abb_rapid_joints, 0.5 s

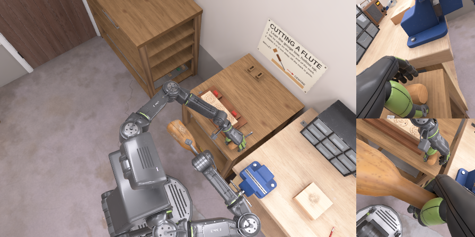R joints 84 19 -78 128 74 -93 96, 297 37 1033, -37 10 -92, 91 26 -33, 0, tips 13 51 118, 20 40 121, 5 35 117, -11 44 118, -26 45 108. L joints 74 37 -95 85 94 -31 -12, 541 71 878, -1 -17 -99, -59 80 -13, 60, tips 14 -9 124, 21 -84 125, 5 -84 126, -12 -85 122, -27 -87 109. Torso joints 455. Base. Camera 107 -254 2278, 14 39 -91, 93 -37 -2
T_ROB_R: MoveAbsJ [84.2,19.0,-77.6,127.8,73.7,-92.6,95.7], vmax, fine, tool0;
T_ROB_R: g_MoveTo 0.0;
T_ROB_R: Set_thumb [13.0,51.5,117.8];
T_ROB_R: Set_index [20.3,39.8,120.8];
T_ROB_R: Set_middle [5.3,35.0,117.5];
T_ROB_R: Set_ring [-10.8,43.9,118.2];
T_ROB_R: Set_little [-26.0,44.8,107.5];
T_ROB_L: MoveAbsJ [74.4,37.5,-95.3,85.0,93.5,-30.9,-11.9], vmax, fine, tool0;
T_ROB_L: g_MoveTo 60.4;
T_ROB_L: Set_thumb [14.1,-8.7,124.5];
T_ROB_L: Set_index [21.1,-84.1,125.1];
T_ROB_L: Set_middle [4.5,-84.1,125.5];
T_ROB_L: Set_ring [-12.3,-84.7,121.8];
T_ROB_L: Set_little [-27.4,-86.9,109.3];
Set_torso [454.7];
Set_base [0.0,0.0,0.0];

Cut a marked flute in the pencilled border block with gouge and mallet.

T_ROB_R: MoveAbsJ [83.7,19.8,-77.0,128.3,73.6,-91.6,95.5], vmax, fine, tool0;
T_ROB_R: Set_thumb [18.9,77.4,102.6];
T_ROB_R: Set_index [18.2,23.8,110.8];
T_ROB_R: Set_middle [4.7,34.7,117.8];
T_ROB_R: Set_ring [-11.3,43.5,118.5];
T_ROB_R: Set_little [-25.9,44.4,107.3];
T_ROB_L: MoveAbsJ [73.4,35.2,-91.8,79.9,100.5,-38.0,-29.6], vmax, fine, tool0;
T_ROB_L: Set_thumb [15.2,-8.8,124.6];
T_ROB_L: Set_index [21.1,-83.9,125.3];
T_ROB_L: Set_middle [5.0,-84.4,125.5];
T_ROB_L: Set_ring [-12.3,-84.6,121.8];
T_ROB_L: Set_little [-26.7,-87.0,109.0];
Set_base [0.1,0.1,0.0];
